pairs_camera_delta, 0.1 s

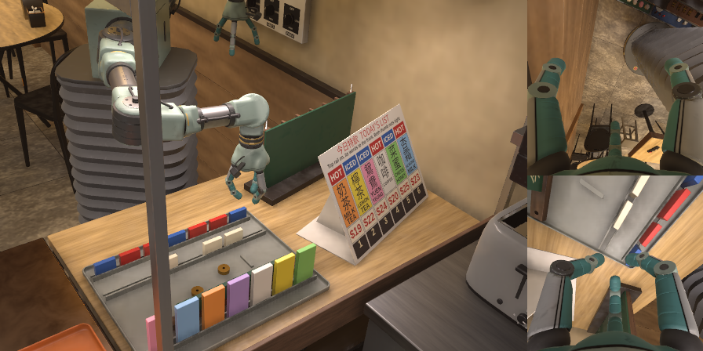R -37 47 1475, -4 84 54, -60 -45 66, 36, tips 0 -26 147, 22 13 147, -23 13 146. L -98 -455 1966, -5 84 54, -9 53 -84, 142, tips 0 82 147, 71 -41 147, -71 -41 147. Base. Camera 974, 5 -84 -54

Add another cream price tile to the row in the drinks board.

R: position x=-36 y=+57 z=-11 rotation rx=+0.2 ry=+0.6 rz=+0.9 grip=+1 thumb thumb_x=+0 thumb_y=+0 thumb_z=+0 index index_x=+0 index_y=+0 index_z=+0 middle middle_x=+0 middle_y=+0 middle_z=+0 | L: position x=+0 y=+0 z=+0 | base forward=+0 left=+0 turn_left=+0.0
